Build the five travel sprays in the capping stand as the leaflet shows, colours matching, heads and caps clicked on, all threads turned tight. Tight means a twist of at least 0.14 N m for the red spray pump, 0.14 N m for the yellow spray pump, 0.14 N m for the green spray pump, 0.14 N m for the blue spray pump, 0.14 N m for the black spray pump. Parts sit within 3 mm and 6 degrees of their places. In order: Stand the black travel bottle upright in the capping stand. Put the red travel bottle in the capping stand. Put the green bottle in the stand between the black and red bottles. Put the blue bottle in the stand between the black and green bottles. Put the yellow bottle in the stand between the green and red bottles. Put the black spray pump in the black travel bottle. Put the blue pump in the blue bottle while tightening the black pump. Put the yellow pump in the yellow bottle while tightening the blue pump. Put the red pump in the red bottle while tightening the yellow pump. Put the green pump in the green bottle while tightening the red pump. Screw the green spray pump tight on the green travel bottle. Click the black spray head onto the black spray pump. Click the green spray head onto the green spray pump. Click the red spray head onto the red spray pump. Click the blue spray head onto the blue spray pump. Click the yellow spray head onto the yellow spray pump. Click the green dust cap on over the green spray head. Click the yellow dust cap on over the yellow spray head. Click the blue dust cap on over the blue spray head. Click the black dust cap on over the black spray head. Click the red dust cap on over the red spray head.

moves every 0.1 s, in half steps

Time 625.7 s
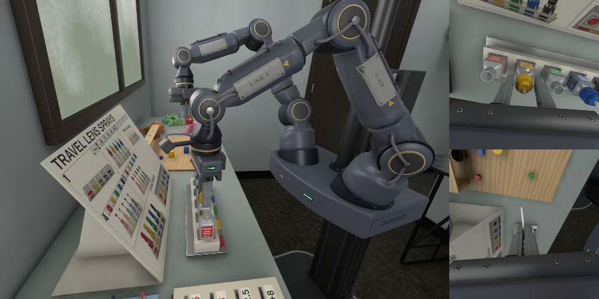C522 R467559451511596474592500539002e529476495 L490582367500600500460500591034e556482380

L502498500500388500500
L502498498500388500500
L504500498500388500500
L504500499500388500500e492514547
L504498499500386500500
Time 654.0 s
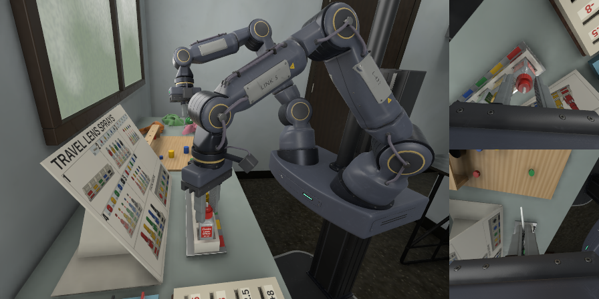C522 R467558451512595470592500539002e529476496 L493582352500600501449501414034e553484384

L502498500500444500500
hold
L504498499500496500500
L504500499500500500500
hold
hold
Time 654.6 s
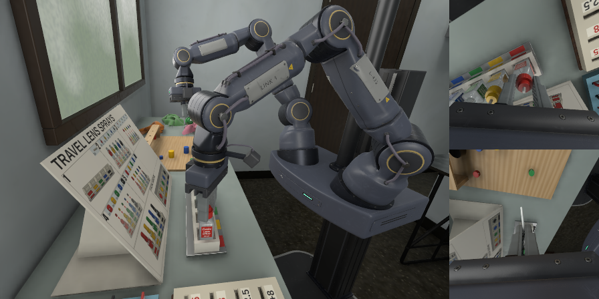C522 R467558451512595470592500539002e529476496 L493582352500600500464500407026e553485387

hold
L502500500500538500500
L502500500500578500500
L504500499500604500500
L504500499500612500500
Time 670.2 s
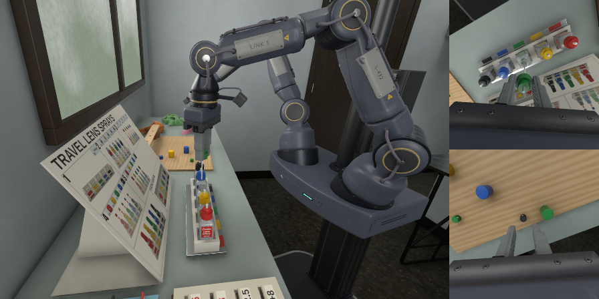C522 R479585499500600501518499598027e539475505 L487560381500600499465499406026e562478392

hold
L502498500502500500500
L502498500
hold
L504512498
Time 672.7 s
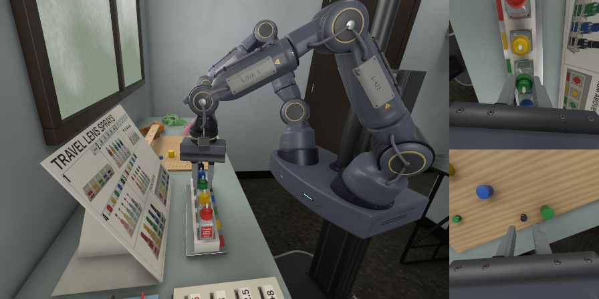C522 R479585499500600501518499598027e539475505 L488581381500600500401500512026e556482380

L502502500500626500500
L500502500502624500500
L502502500502624500500
L502502500502624502500
L502502500502624502500
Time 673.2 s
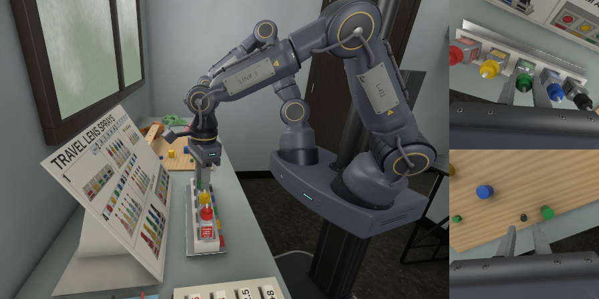C522 R479585499500600501518499598027e539475505 L488581381500600500465500594026e555484370

L502502500502624502500
L502502500500626500500
L502502500500624500500
L502502500502622500500
L504502499502624500500
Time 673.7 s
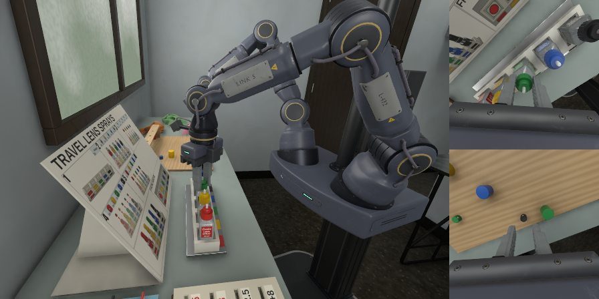C522 R479585499500600501518499598027e539475505 L488581381500600500567500574026e554487361

L504502499502624500500
L504502499502626500500
L504502499502626500500
L504502499500626500500
L504502499500624500500
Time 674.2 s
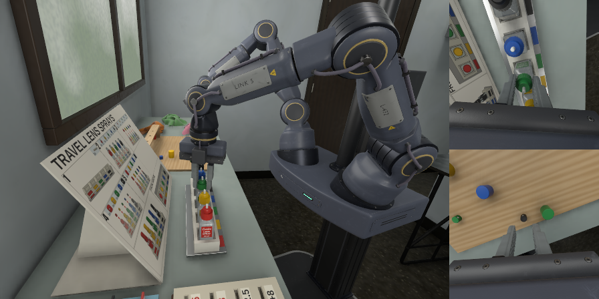C522 R479585499500600501518499598027e539475505 L488581381500600500596500473026e554491353

L504502498500622500500
L504502498502618500500
L502502498500610500500
L502502498500582500510
L502502498500540500508
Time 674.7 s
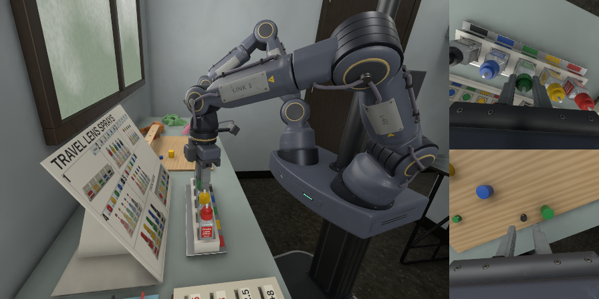C522 R479585499500600501518499598027e539475505 L488581381500600500540500409027e553495346

L502502498500512500500
hold
hold
hold
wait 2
L502498500500464500500
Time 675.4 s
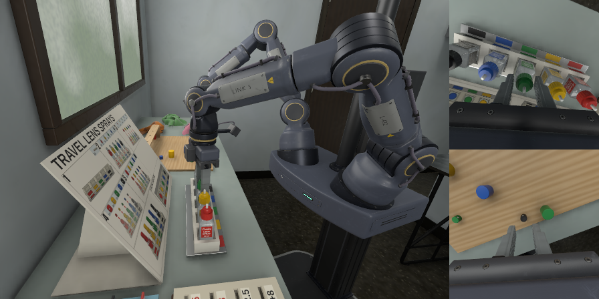C522 R479585499500600501518499598027e539475505 L488582381500600500539500408034e553496346

L502498500500426500500
L502498500500400500500
L504498498500394500500
L504498498500388500500
L502498500500384500500
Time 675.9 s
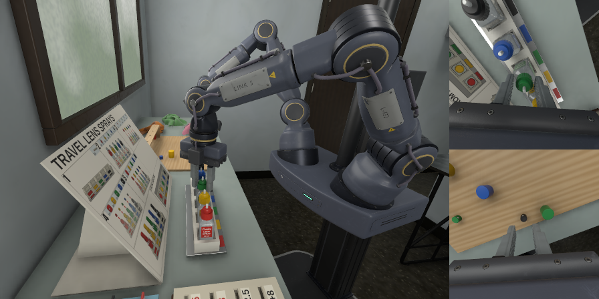C522 R479585499500600501518499598027e539475505 L488582381500600500595500468034e554491351

L502500500500386500500
L502498500500384500500
L504498498500384500500
L502498500500384500500
L502498500500386500500
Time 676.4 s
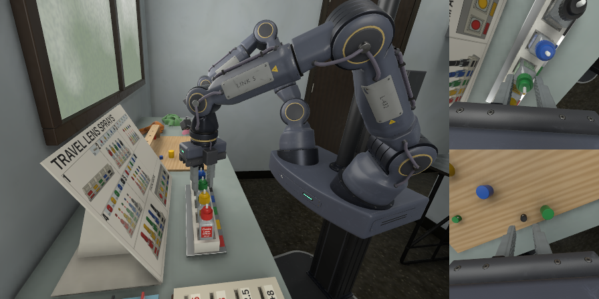C522 R479585499500600501518499598027e539475505 L488582381500600500577500564034e554487359

L502498500500386500500
L504498498500384500500
L504498498500386498500
L502498500500388500500
L502500500500388500500
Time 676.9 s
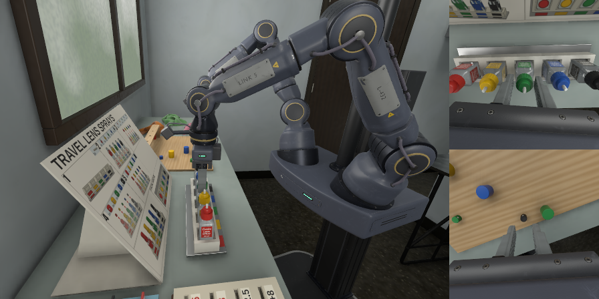C522 R479585499500600501518499598027e539475505 L488582381500600500484500599034e555484368

L504500499500386500500
L502498500500384500500
L502498500500386500500
L502498498500388500500
L504498498500384500500
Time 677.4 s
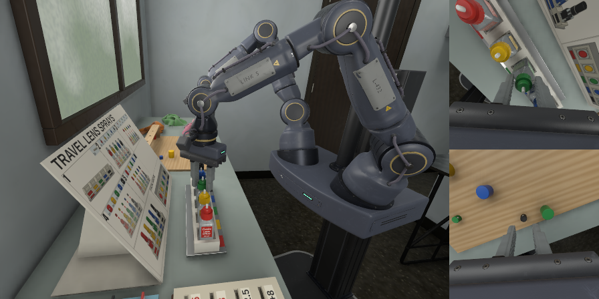C522 R479585499500600501518499598027e539475505 L488582381500600500408500539034e555483377

L504498499500384500500
L504498499500386500500
L502498500500386500500
L502498498500396500500
L502500500500408500482
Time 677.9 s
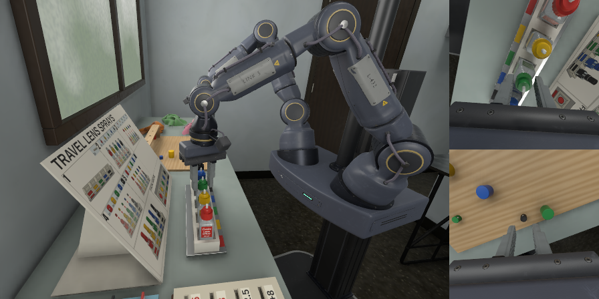C522 R479585499500600501518499598027e539475505 L488582381500600500418501443034e555483388

L502500498500444500500
L502498500500478500500
hold
hold
hold
hold
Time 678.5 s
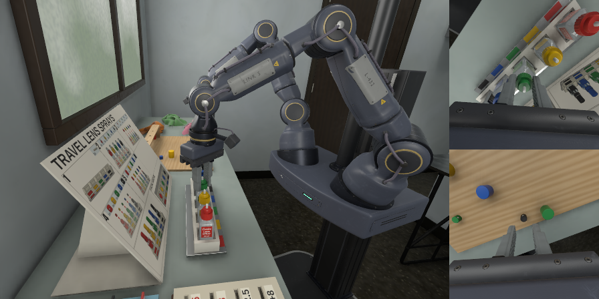C522 R479585499500600501518499598027e539475505 L488581381500600500435501424026e555484390

hold
L504500499500538500500
L504500499500578502500
L504500498500606502500
L502500498502616500500
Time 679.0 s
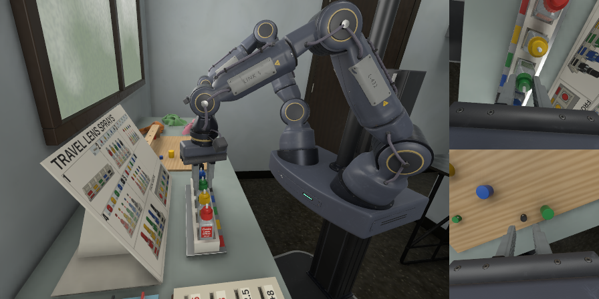C522 R479585499500600501518499598027e539475505 L488582381500600500405500470026e555483386

L502500498500618500500
L502500498500620500500
L502500498500620500500
L502500498500622500500
L502500498500622500500
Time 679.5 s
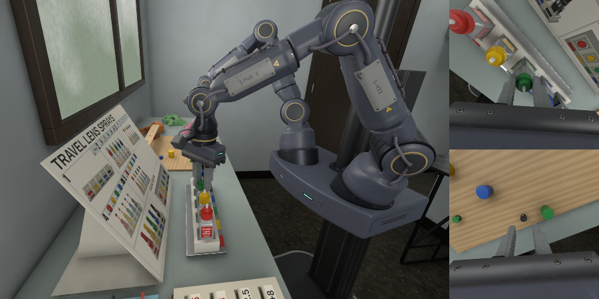C522 R479585499500600501518499598027e539475505 L488582381500600500428500570026e555483375

L502500498500618500500
L502500498500620500500
L502500498500620502500
L502500498500620502500
L502500500500620502500
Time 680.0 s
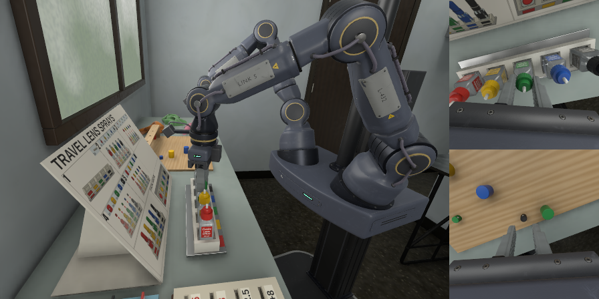C522 R479585499500600501518499598027e539475505 L488582381500600500527500596026e555485365

L502500500500620500500
L502500500500618502500
L502500500500620502500
L502500500500622502500
L502500500500620500500
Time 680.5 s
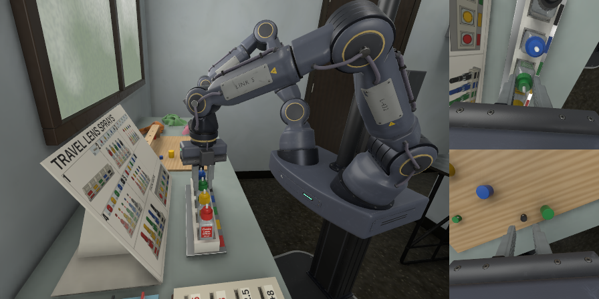C522 R479585499500600501518499598027e539475505 L488582381500600500597500523026e554489356

L502500500500620500500
L502500500502618502500
L502500500502618502500
L502500500500620500500
L502502500500622500500
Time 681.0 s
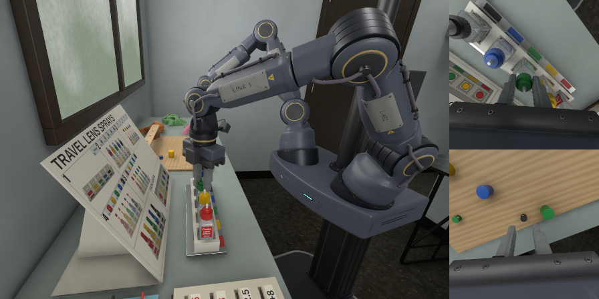C522 R479585499500600501518499598027e539475505 L488582381501600499567499426026e553493349

L502502500502618500500
L502502500502620502500
L502502500502610502500
L502502500500594500510
L502502500500558500508
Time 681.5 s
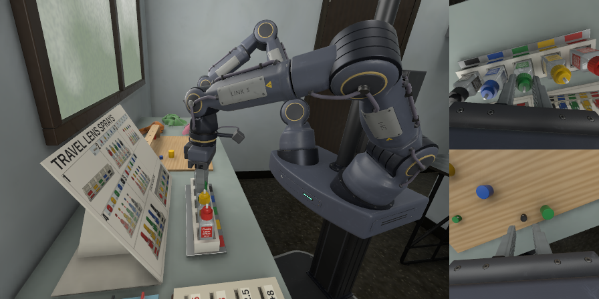C522 R479585499500600501518499598027e539475505 L488582381500600499479500402026e552499343

L502500500502524500500
hold
L504500498
hold
hold
hold
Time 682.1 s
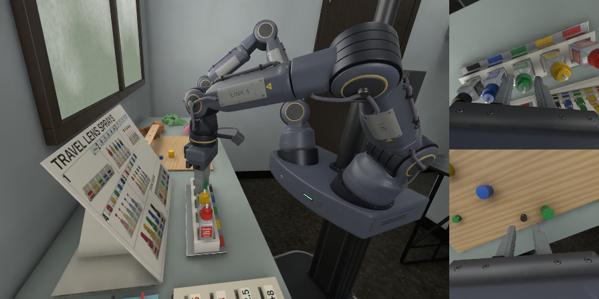C522 R479585499500600501518499598027e539475505 L488583381501600501474501403034e552499342

L502498500500462500500e498498502
L502498500498422500500
L502498500498394500500
L502498500500386500500
L502498500500382502500
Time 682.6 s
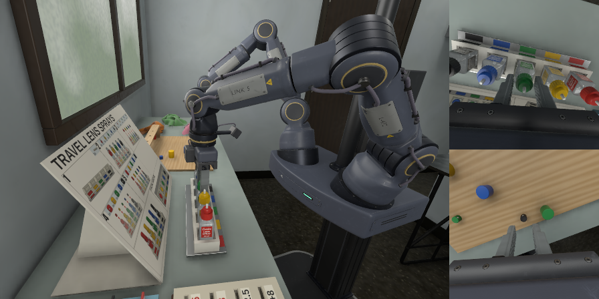C522 R479585499500600501518499598027e539475505 L488583381501600500540500408034e552496346

L502496500500380502500
L504498499500382500500
L502498498500382500500
L502498500500392500500
L502496500500406500482
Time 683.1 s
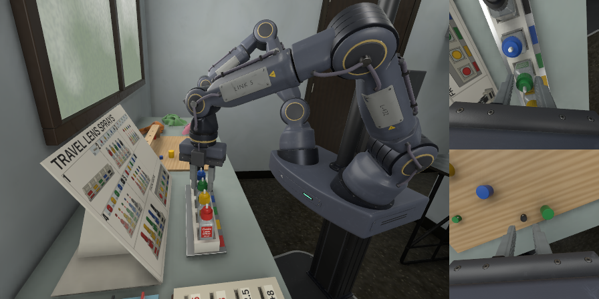C522 R479585499500600501518499598027e539475505 L488582381500600500599500488034e553490353

L504498499500440500500
hold
L504498499500496500500
L502498498
hold
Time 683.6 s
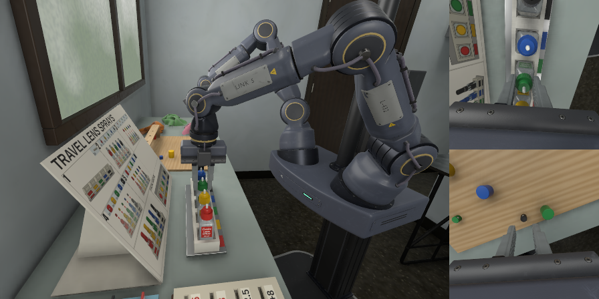C522 R479585499500600501518499598027e539475505 L488582381500600500599500515026e554489355

L502500500500506500500
L502500500500534500500
L502500500500566500500
L502500498500590500500
L504500498500600500500
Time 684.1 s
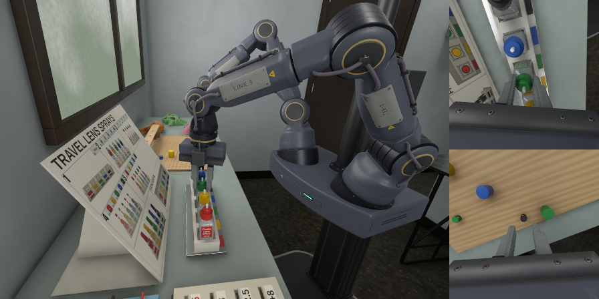C522 R479585499500600501518499598027e539475505 L488582381500600500597500475026e553491352

L504500498500602500500
L502500498500602500500
L502500498500604500500
L502502498500602502500
L502502498500598502500
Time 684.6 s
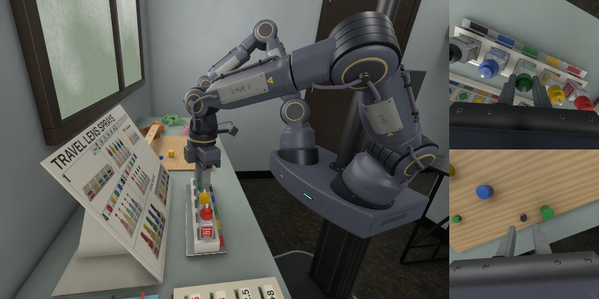C522 R479585499500600501518499598027e539475505 L488582381500600500539500408026e552496346

L502502498500586500500
L502502500500560500500
L504502499500530500500
L504502499500510500500
hold
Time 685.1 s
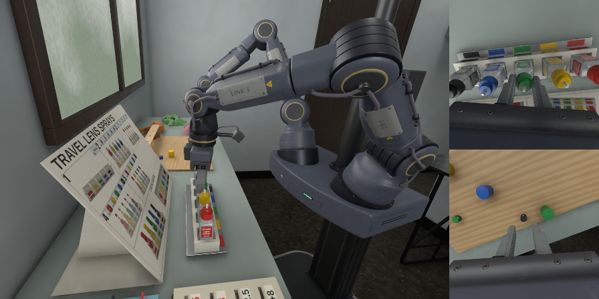C522 R479585499500600501518499598027e539475505 L488583381500600500497500400026e552498344

hold
L504500499500502500514
Le499508494
hold
hold
hold
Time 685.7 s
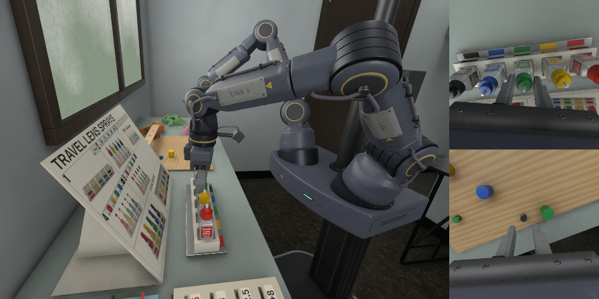C522 R479585499500600501518499598027e539475505 L488583381500600500496500400037e552499343

hold
R504502499 L502494500
R504522499 L502468500
R504546498498500500500 L508436497500496500500
R504560498 L529412478501478494500
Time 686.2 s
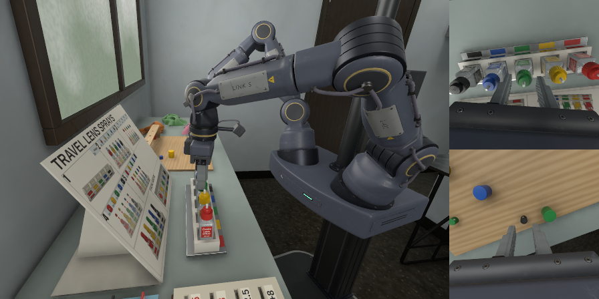C522 R479589499500600500518500598027e536477506 L488577381500600500497500400040e554496343

R504558499 L555408457500452488540
R504546498 L586428433504424481540
R504530498500498500480 L601458423507412479540
R504514498 L572482445506440483540
R502504500500500502500 L531494478503474492540
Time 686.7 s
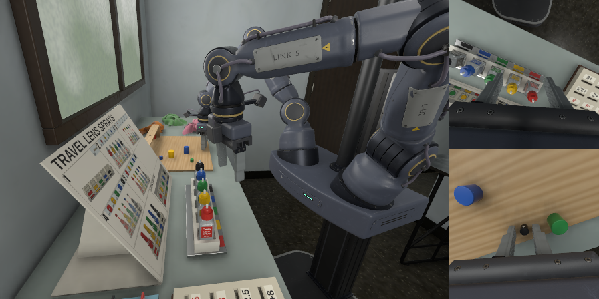C522 R480600498500600500517500599027e529482507 L506561367512599508550501413075e571485338

L506500499500496498535
hold
hold
L509498493502494498500
L546490464507458491500
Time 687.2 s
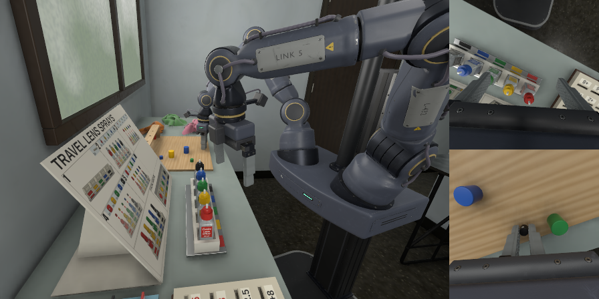C522 R479600499500600500518500598014e529481507 L507561366513599508553500415110e572485337

L588478432514420484500
L612472415520400483500
L614472413523394487500
L608472416525394491500
L604470416528396494500
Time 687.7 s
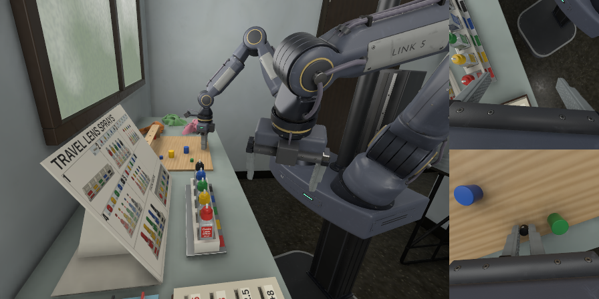C522 R479600498500600500518500598014e529481507 L532555347505594535598501482110e602474336

L600470415528398500500
L598472411527398505500
L588474416521406507500
L577478426517420508500
L557482444513440508500
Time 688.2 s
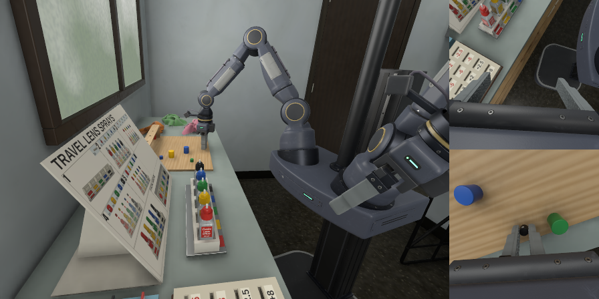C522 R479600498500600500518500598014e529481507 L555549325465584543578500563110e622467354

L539488461509458507500
L520494481502480504500
L509498493500494500500
hold
hold
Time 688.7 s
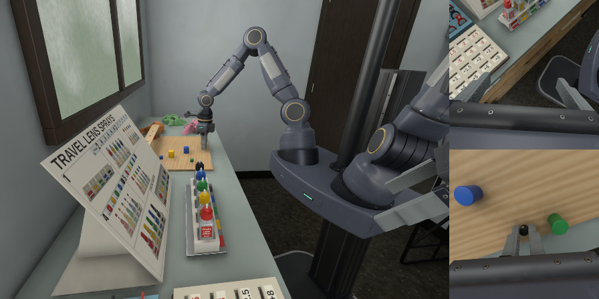C522 R479600498500600500518500598014e529482507 L561547320455581538564500577110e624465358

hold
hold
L502500502
L500500502
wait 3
R502472502
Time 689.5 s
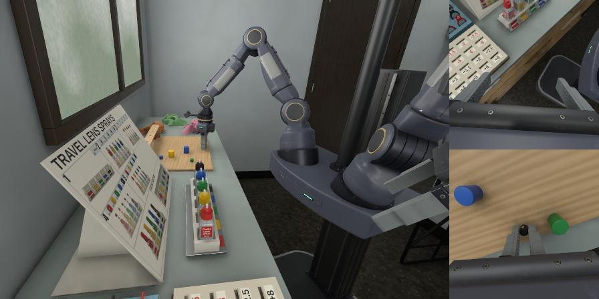C522 R479600498500600500518500598014e529482507 L560547320455581538564500577110e624466358

R502442498
R502418486
R503416463
R505430425500498498500
R506448392500496498500e510488483
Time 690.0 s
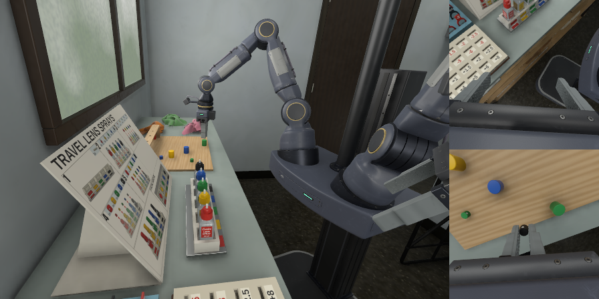C522 R480583491500600500517500598014e539474503 L560547320455581538564500577110e624466358

R506458374500494500500
R508460372
R508462370500496500500
R508460370500496500500
R506462372498496500500
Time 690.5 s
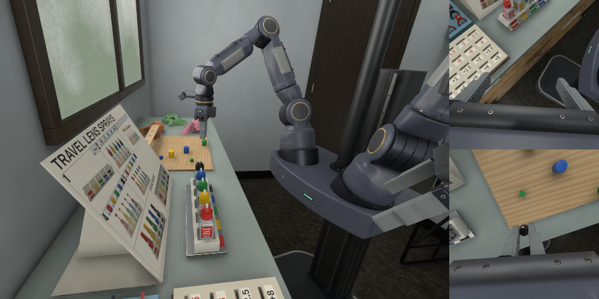C522 R481573457500600501513499599014e536473497 L560547320455581538564500577110e624466358

R508462372498496500500
R508462372498496500500
R508462374500496500500
R507464380500496500500e457518445
R506472388500496500500
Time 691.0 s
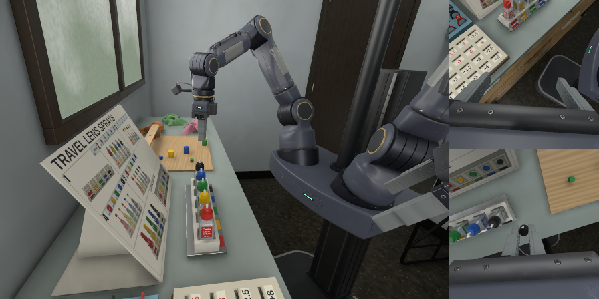C522 R483563424500600501510499600014e526476484 L560547320455581538564500577110e624466358

R505496415498496500500
R504520437
R502536466
R500536486
R502522500 L502498504
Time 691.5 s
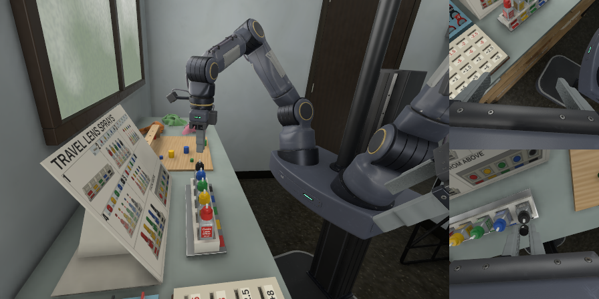C522 R483568410500600500508500600014e519481474 L560547320455581538564500577110e624466358

R502508502
hold
hold
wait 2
R501498504
hold
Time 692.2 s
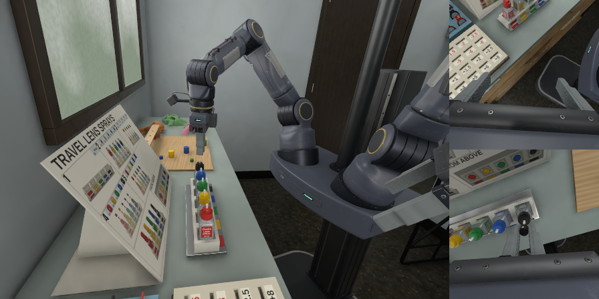C522 R483569410500600500508500600014e518481474 L561547320455581538564500577110e624466358

hold
hold
R502514502
R502528502
R502534502
R502528502
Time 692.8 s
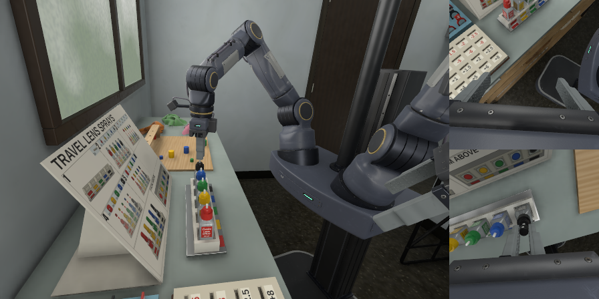C522 R484573410500600500508500600014e517482473 L560547320455581538564500577110e624466358

R502524502
R502524504
R502522504
R501516504
hold
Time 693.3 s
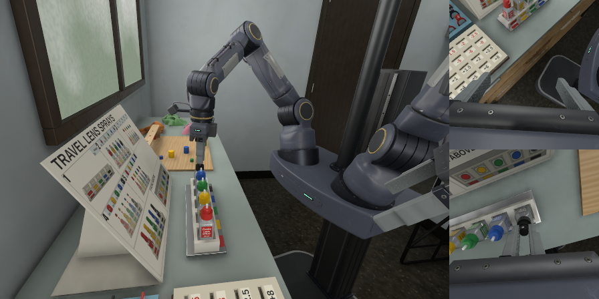C522 R483576409499600500508500600014e516483472 L561547320455581538564500577110e624466358

hold
R502508504
R502500504
R502494504
R502488502
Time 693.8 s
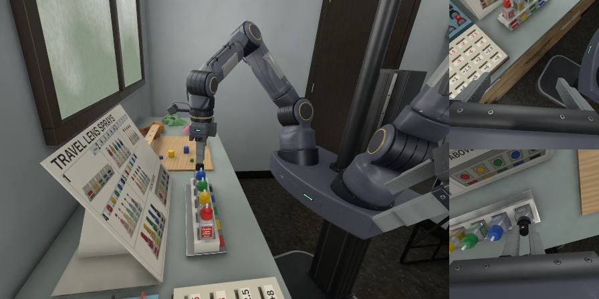C522 R483576410500600500508500600014e516483472 L560547320455581538564500577110e624466358

hold
hold
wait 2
R502502502
R502506502500500500513
R500506502
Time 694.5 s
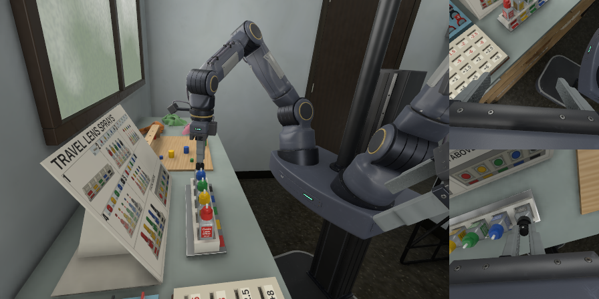C522 R484575410500600500508500600014e517482472 L561547320455581538564500577110e624466358

R500502502
hold
hold
hold
R498476514500498500500
